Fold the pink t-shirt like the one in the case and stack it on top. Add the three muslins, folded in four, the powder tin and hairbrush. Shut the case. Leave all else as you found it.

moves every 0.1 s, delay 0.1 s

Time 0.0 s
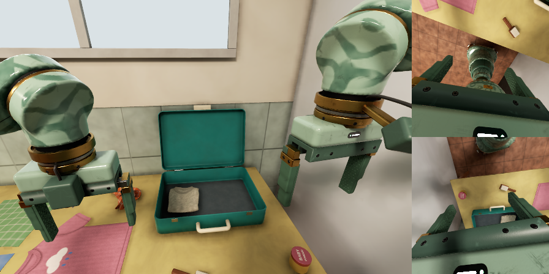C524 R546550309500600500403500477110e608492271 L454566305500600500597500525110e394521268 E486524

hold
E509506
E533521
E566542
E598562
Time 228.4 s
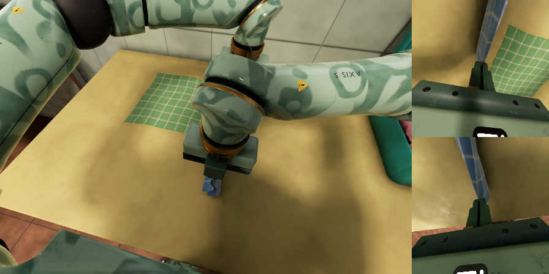C555 R507589291493600502597507475002e583535288 L521590348493600502403493524002e459525321 E515555

R512510496500500501500 L512510497501500502500
R512510496500500502500 L512510497
R512510496500500502500 L512511496501500501500
R512511496500500502500 L512511496501500501500
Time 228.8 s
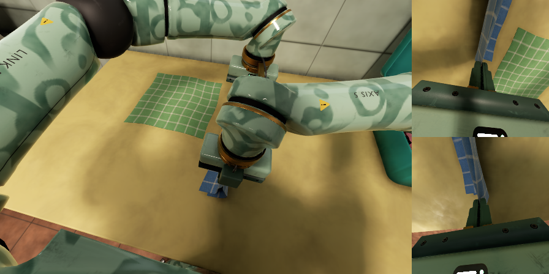C555 R513595289490599503596510475002e591539285 L528596347491600503403490524002e467529319 E515555

R512512496 L512511497501501502500
R512511496501500501500 L512511496
R512511496501500501500 L513511496500500501500
R512511496500500501500 L513512496
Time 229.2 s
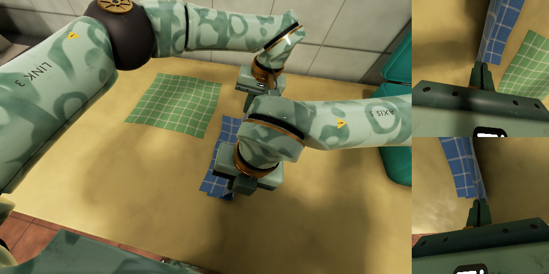C555 R518599288488599504596512476002e596542282 L532600345488599504404488524002e473532317 E515555

R512511496500500501500 L513512496501500501500
R512512496500500501500 L512512497
R512512496500500501500 L512512496
R511511497 L511511497
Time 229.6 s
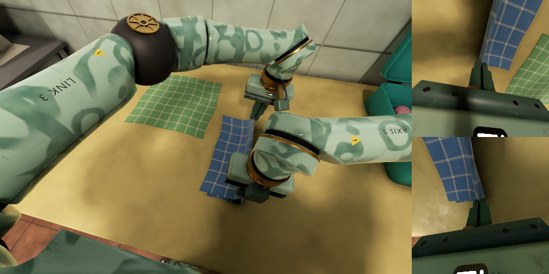C555 R524606286487599504596514476002e604546277 L539607344487599504404486524002e482537313 E515555

R509511497 L509510498
R508510497 L508510497
R507508498 L507509497
R506508498 L506508498500500501500
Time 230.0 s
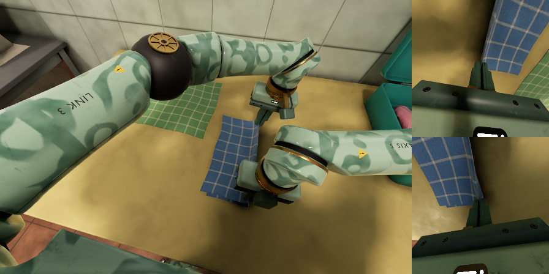C555 R528610285487599504596514476002e607548274 L543611343487599504404486524002e487541309 E515555

R504507498 L505507499
R502504499 L502504499
hold
R500502500
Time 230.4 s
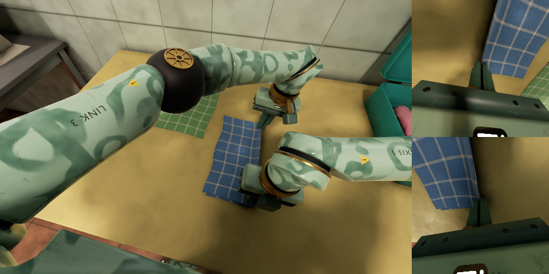C555 R530613285486599504596514476002e608549273 L544614342486599504404485524002e490543307 E515555

hold
R501502500500500500513 L501499500500500500513
R503501499 L503499500500500499500
R505498499500500499520 L506499498500500498515
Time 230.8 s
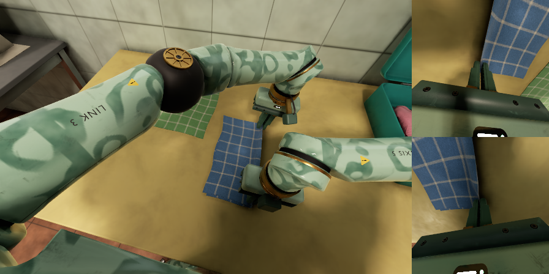C555 R530613285487599503596514476011e608550273 L544614342486599504404486524015e490543307 E515555

R505497498500500498500 L506498497499500498500
R504497498500500498505 L504496498499500498505
R503494499500500498500 L503493499500500498500
R501489499499500497500 L501489499500500498503
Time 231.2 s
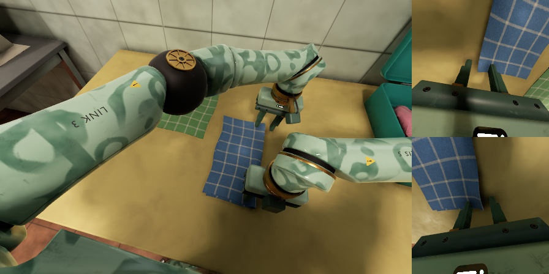C555 R532612284489599503596512476036e609548272 L547613342489599503404489524035e490543307 E515555

R500483499499500497500 L500483499499500497500
R500479500500500497504 L500478500499500497500
R501478500499502497500 L500478500500499498500
R501480500499504498500 L499480499500496498500
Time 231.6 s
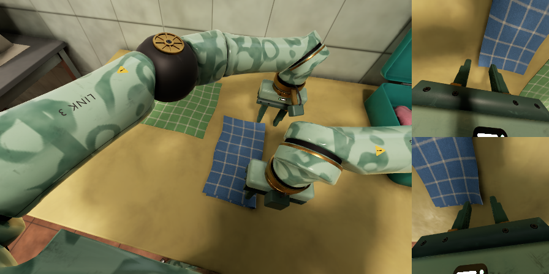C555 R533604284493600503597507475040e608541275 L547605342493600502403493524038e486537310 E515555

R502483500499510498500 L494482499499490498500
R504485501499515499500 L487484501500484499500
R508487502499517499500 L481485501500482499500
R511488502499518499500 L476485500500482499500
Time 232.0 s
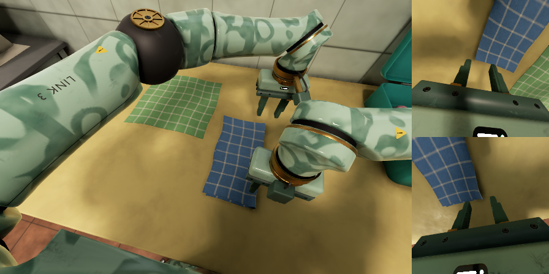C555 R534597285495600502591505459040e609538274 L544598342496600502400495506038e478532315 E515555

R512488503499519499500 L470486500500482499500
R513488504499518498500 L467487500500482499500
R513490505500518498500 L466489500499482499500
R513491505500518499500 L465490500499482499500
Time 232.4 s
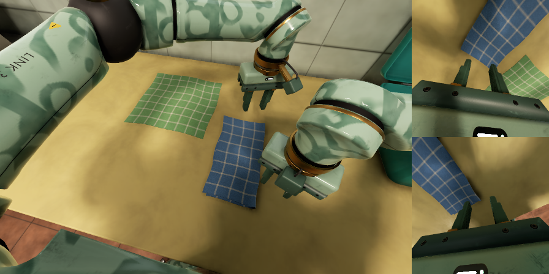C555 R540591286498600502576503435040e613537271 L531592342498600501402498478038e461528321 E515555

R513492506499518499500 L467491499500482499500
R511493506499518499500 L471492497500482499500
R509495507499517499500 L476494496499483500500
R507496508499517499500 L479496495499482500500
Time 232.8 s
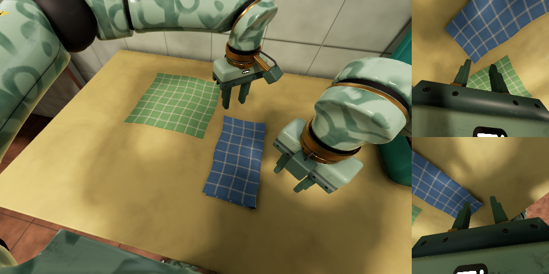C555 R545588289499600501555501416040e615536268 L517588341500600501412500452038e446527323 E515555

R506496509500518500500 L481497494499482499500
R505496510500518501500 L481497493498482499500
R506497511500518501500 L482497491498482500500
R506497512500518501500 L484497490499482500500
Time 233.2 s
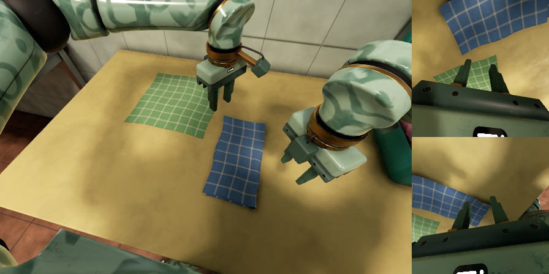C555 R548587293499600500533501405040e616537267 L509587339501600499427500432038e439527323 E515555

R506498513500518501500 L484497490499482499500
R505498514500518501500 L484498489499483499500
R505498515500518501500 L485498487499483499500
R505498516500517501500 L487498487499482499500
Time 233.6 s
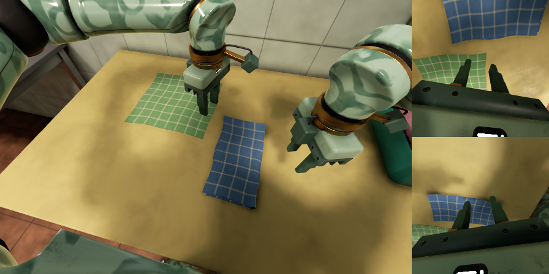C555 R551586299497600500505501400040e617538267 L502586334503600499448500415038e430529322 E515555

R505499517501517501500 L488499486499482499500
R504499516501517501500 L489500486499483500500
R502499509500510500500 L493499492499490500500
R501499503500503500500 L498499497
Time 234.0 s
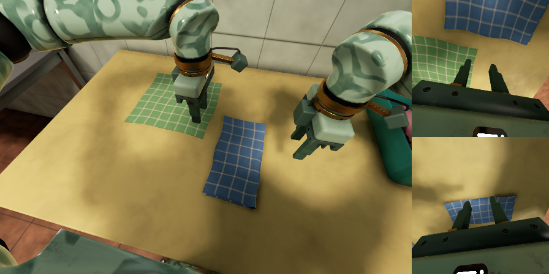C555 R553586307495600502476500403040e616539267 L497586328504600499475500403038e422531321 E515555

hold
hold
R494507501 L506507496
R487515503501500501500 L512515493500500499500
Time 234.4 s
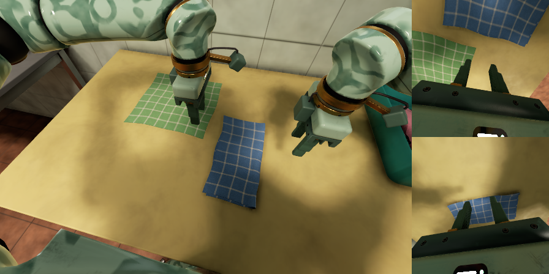C555 R553586307495600502475501403040e615540268 L497586328505600499476500403038e423532321 E515555

R485517505 L515518493499500498500
R486516505500500501500 L515517493
R485516504500500502500 L514517492500500498500
R486516503501500502500 L514517492
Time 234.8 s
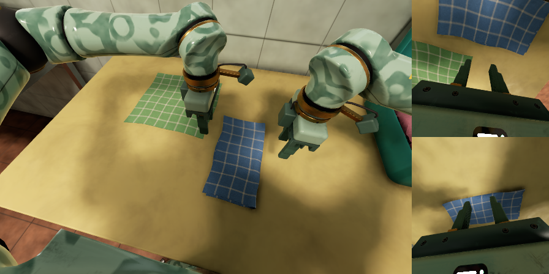C555 R547593309494600502475500403040e612544271 L503593325506600498476499403038e427536322 E515555

R486516504 L515516493500500499500
R486516505501500502500 L515517493500500498500
R485516504 L514517492
R486514504 L513515493500500498500
